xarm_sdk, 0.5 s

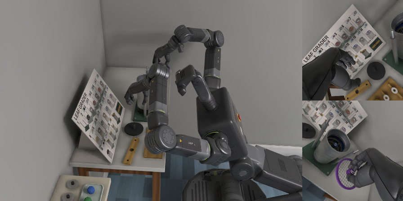R 411 -265 239, 1 -12 -99, 99 13 0, 12, tips 15 32 124, 21 59 126, 4 60 126, -12 54 121, -28 55 109. L 507 32 220, 2 -4 -100, -96 28 -3, 41, tips 15 -18 124, 21 -74 126, 4 -75 125, -12 -75 122, -27 -77 109. Base. Camera 343 1272 1132, 7 -81 -59, -100 -8 0
right.set_servo_cartesian([411.5, -265.5, 238.9, -179.8, 7.2, 97.4])
right.set_gripper_position(109)
right.move_thumb(15.1, 32.4, 124.0)
right.move_index(21.2, 59.3, 125.7)
right.move_middle(4.3, 60.2, 125.9)
right.move_ring(-12.4, 54.0, 121.4)
right.move_little(-27.8, 55.1, 109.4)
left.set_servo_cartesian([506.7, 31.6, 219.9, -178.2, -1.6, -106.3])
left.set_gripper_position(365)
left.move_thumb(15.2, -18.2, 124.4)
left.move_index(20.9, -74.2, 125.6)
left.move_middle(4.1, -74.7, 125.3)
left.move_ring(-12.4, -75.2, 121.7)
left.move_little(-27.4, -76.9, 109.2)
base.move(0.0, 0.0, 0.0)

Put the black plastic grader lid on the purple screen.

right.set_servo_cartesian([462.8, -182.3, 255.8, -179.7, 7.1, 107.0])
right.set_gripper_position(0)
right.move_thumb(16.1, 48.4, 119.1)
right.move_index(20.1, 49.2, 122.8)
right.move_middle(4.3, 54.2, 122.9)
right.move_ring(-12.4, 53.9, 121.4)
right.move_little(-27.7, 55.0, 109.4)
left.set_servo_cartesian([533.3, -1.8, 105.9, -179.7, -0.1, -118.9])
left.set_gripper_position(283)
left.move_thumb(15.2, -21.3, 124.5)
left.move_index(20.9, -71.4, 124.6)
left.move_middle(4.2, -71.4, 125.3)
left.move_ring(-12.4, -72.0, 121.7)
left.move_little(-27.4, -73.9, 109.2)
base.move(0.0, -0.1, 0.0)
